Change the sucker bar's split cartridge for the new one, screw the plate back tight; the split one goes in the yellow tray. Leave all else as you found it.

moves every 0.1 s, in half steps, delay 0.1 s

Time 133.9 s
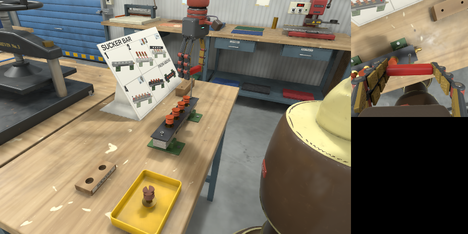C532 R515567437500600500581500559088e580432388

R503502499501628503500
R503502499500628500500
R503502499500628500500
R503502499500628500500
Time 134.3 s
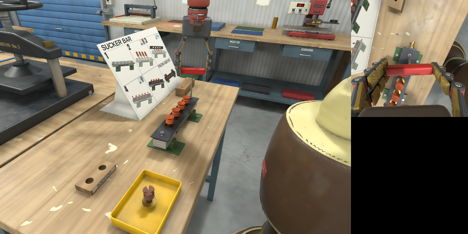C532 R515567438500600500597500474088e580432388

R503502499500628500500
R503502499500628500500
R503502499500628500500
R503502499500628500500
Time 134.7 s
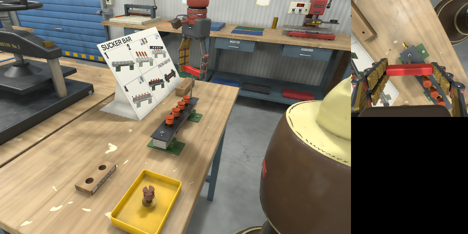C532 R515567438500600500541500409088e580432388

R503502499500628500500
R503500499500618500500
R503492499
R504484497500504500500
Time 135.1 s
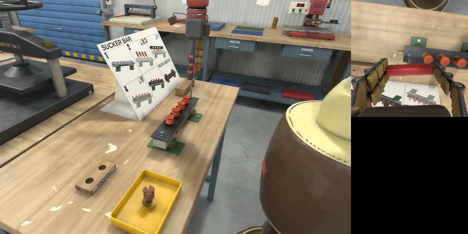C532 R515567438500600500460500408088e580432388

R502482496501438498500
R502488496503398499500
R501496498500378500500
R503498499500374500500
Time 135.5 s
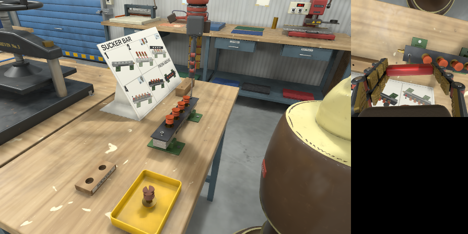C532 R515565438501600501506501400088e581432387

R503496499500372500500
R504496497500374500500
R504496497500374500500
R503496499502374501500
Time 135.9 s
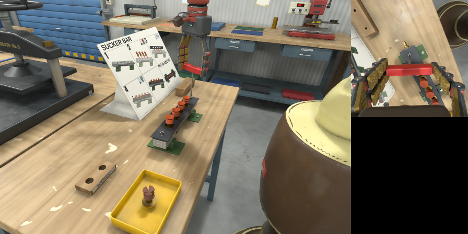C532 R515565437500600500581500442088e581432387

R503496499503372499500
R503496499503372499500
R501496498501372498500
R501496498500374500500
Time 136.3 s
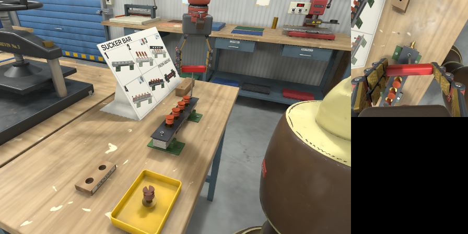C532 R516565437499600501596500527088e581432387

R503496499500374500500
R504498500500372500500
R504498502503372499500
R502498501503372499500
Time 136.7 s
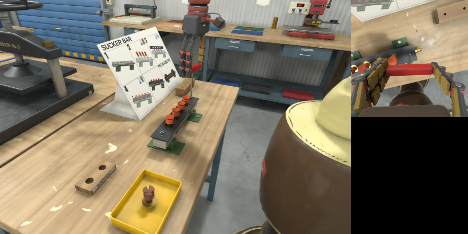C532 R516565437499600499539501592088e581432387

R501496498503372499500
R501498498500372500500
R503498499500374500500
R503500499500374500500
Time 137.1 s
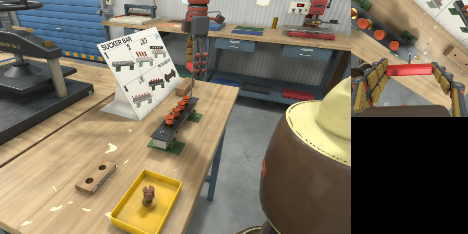C532 R516565438500600499452501588088e581432387

R503498499503372499500
R501498498503380499500
R501498498500422500500
R501498498500468500500
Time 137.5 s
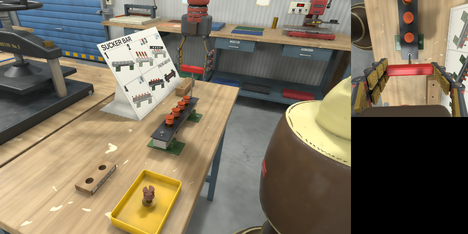C532 R516566438500600500402500522088e581432387

hold
hold
R501496498500466500500
R501498498500438500500
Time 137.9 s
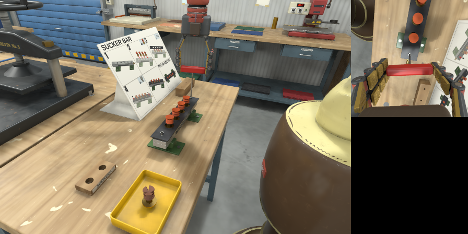C532 R516566438500600500401500515088e580432387

R501500498500448500500
R503502499
R503504499
R503506499500500500500
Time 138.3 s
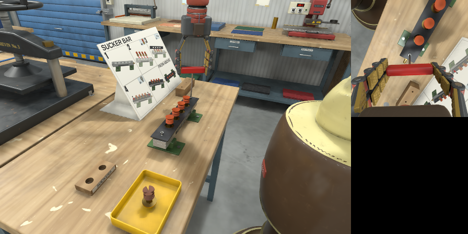C532 R515567438500600500401500486088e580432388

hold
hold
R503502499500550500500
R503502499500600500500
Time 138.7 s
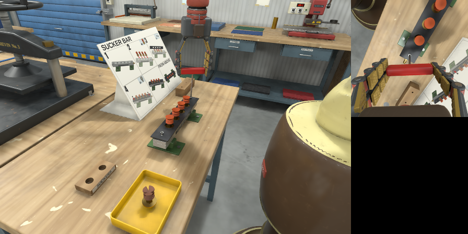C532 R515567438500600500401500487088e580433388

R504502497500626500500
R504502497499628502500
R503502499499628502500
R503502499499628502500
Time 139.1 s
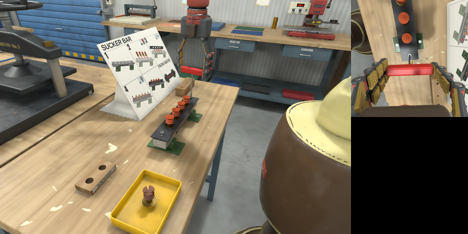C532 R516567438500600500426500567088e580432388

R503502499497628501500
R503502499499628502500
R503502499499628502500
R501502498499628502500
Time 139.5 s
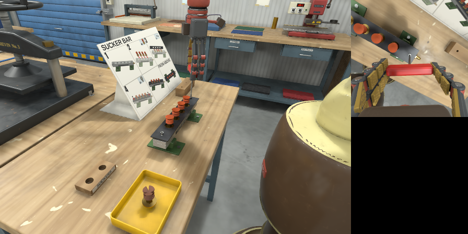C532 R516567438500600499505501600088e580432388

R501502498499628502500
R501502498500628500500
R503502499499628502500
R503502499501630503500
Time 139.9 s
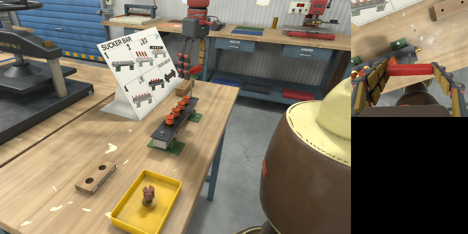C532 R515567437500600500581500559088e580432388

R503502499501630503500
R503502499500628500500
R503502499500628500500
R503502499500628500500
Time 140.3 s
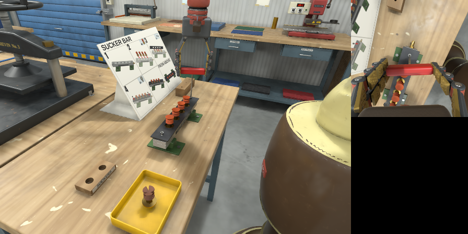C532 R515567438500600500597500474088e580432388

R503502499502628501500
R503502499500628500500
R503502499500628500500
R503502499500628500500
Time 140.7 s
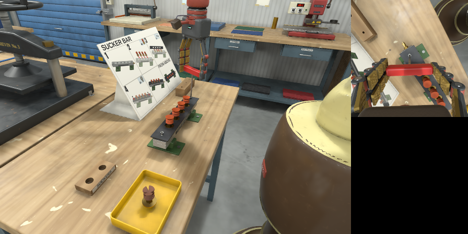C532 R515567438500600500541500409088e580433388

R503502499500628500500
R503500499500618500500
R503492499
R503484499500504500500
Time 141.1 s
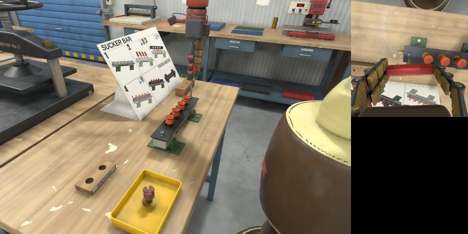C532 R515567438501600500460500408088e580433388

R504482497500440500500
R504488497502398501500
R502496496500376500500
R501498498501372498500
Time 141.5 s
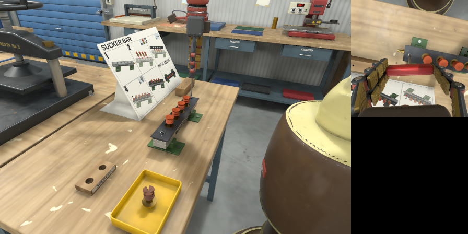C532 R515565438500600501506501400088e581432387

R501496498501374498500
R504496497500374500500
R504496497500374500500
R503496499502372501500
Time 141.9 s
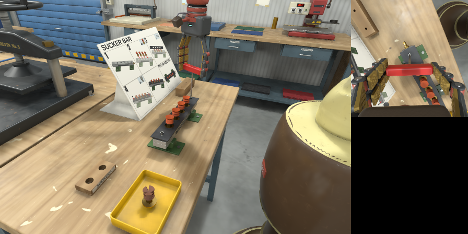C532 R515566437500600500581500442088e581432387

R503496499502372501500
R503496499500372500500
R503496499501374498500
R502496501501374498500
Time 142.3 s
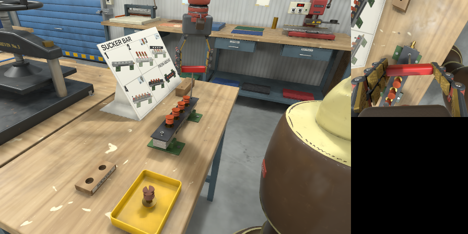C532 R516565437499600500596501528088e581432387

R503498499503372499500
R503498499500372500500
R503496499500372500500
R502496501500374500500
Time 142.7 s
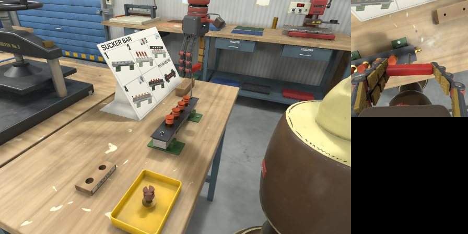C532 R516566437500600499539501592088e581432387

R503498499502374501500
R503500499502372501500
R503498499503372499500
R503498499503372499500
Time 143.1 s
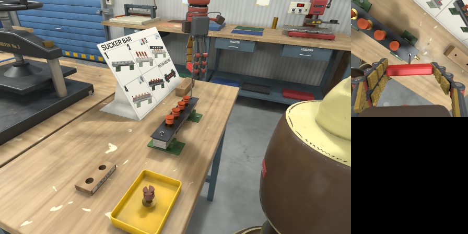C532 R516566438500600499452500588088e581432387

R501498498501372498500
R501498498500382500500
R500498500500424500500
R503498499500468500500
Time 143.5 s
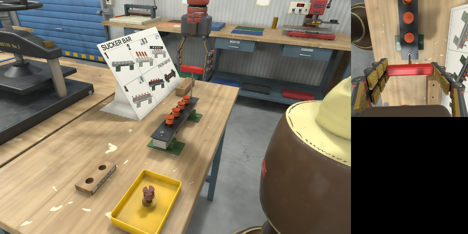C532 R516566438500600500403500522088e580432388

hold
hold
hold
R501496498500466500500
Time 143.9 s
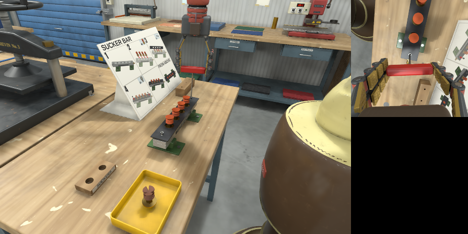C532 R516566438501600500401501516088e580432388

R501498498500438500500
R501500498500448500500
hold
R501504498
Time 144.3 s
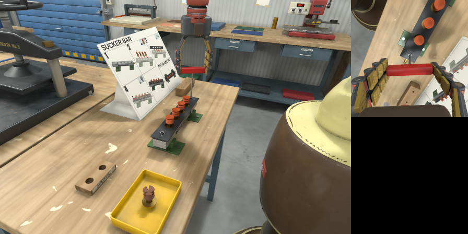C532 R515567438501600499401501486088e580432388

R501506498
R504506497500498500500
hold
R504500497500500500500
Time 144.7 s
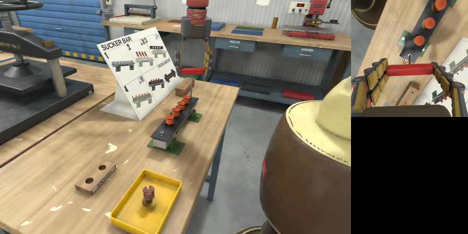C532 R515567438500600500401500485088e580433388

hold
hold
R503500499500550500500
R503500499500600500500
R504500497499626502500
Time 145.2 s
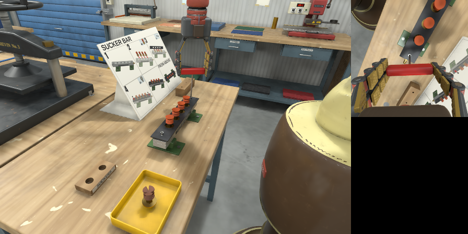C532 R515567438500600500400500507088e580433388

R504500497499628502500
R503500499499628502500
R503500499497628501500
R503500499497628501500
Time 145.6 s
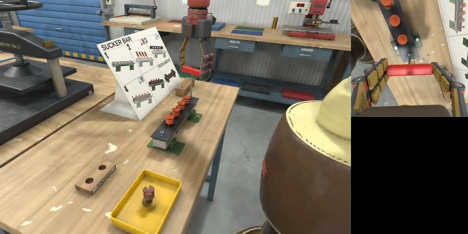C532 R516567438500600500442500581088e580432388

R503500499499628502500
R502500496499628502500
R501500498499628502500
R501500498499628502500
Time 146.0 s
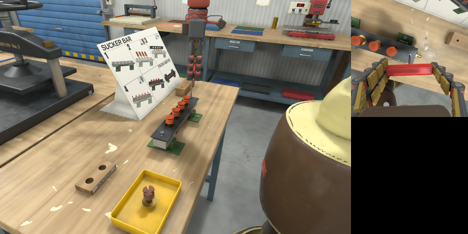C532 R516567437500600500527500596088e580432388

R503500499499628502500
R503500499499628502500
R503500499499630502500
R501500498500630500500
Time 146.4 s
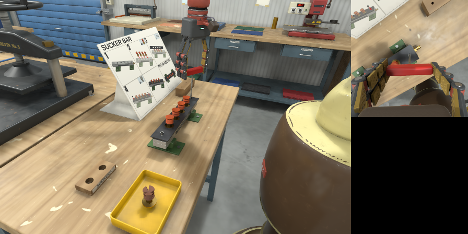C532 R515568437499600500592501540088e580432388

R501500498500628500500
R503500499500628500500
R503500499499628502500
R503500499499628502500
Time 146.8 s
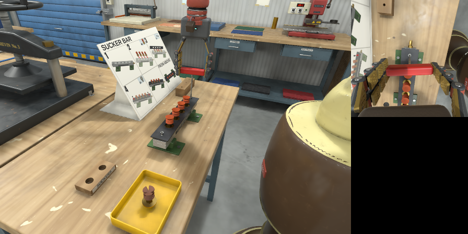C532 R515568438500600500588500453088e580432388

R503500499500628500500
R503500499500628500500
R503500499500628500500
R503500499500628500500
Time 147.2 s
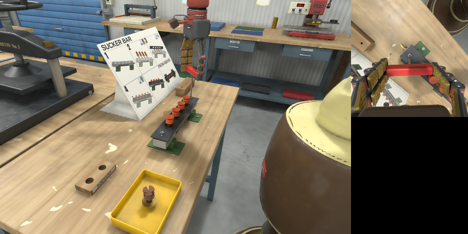C532 R515568438500600500520500402088e580432388

R503500499500618500500
R503490499
R503482499500504500500
R503482499500438500500
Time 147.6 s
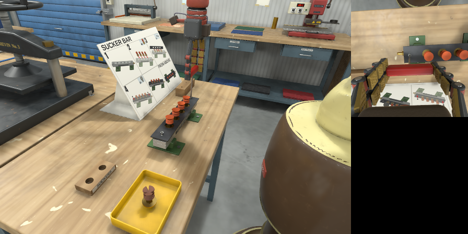C532 R515567438500600500459500409088e580432387

R502490496501396498500
R502496496501378498500
R501498498501374498500
R503498499500374500500
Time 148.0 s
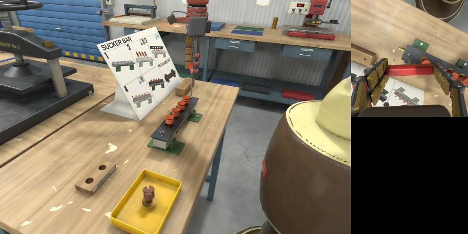C532 R515566438501600501528501404088e581432387

R504496497500374500500
R504496497500374500500
R503496499500372500500
R503496499500372500500
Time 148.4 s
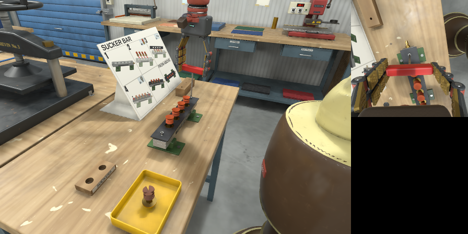C532 R515566437500600501592500461088e581432387

R503496499500372500500
R503496499503374499500
R503496499503374499500
R503496499500372500500
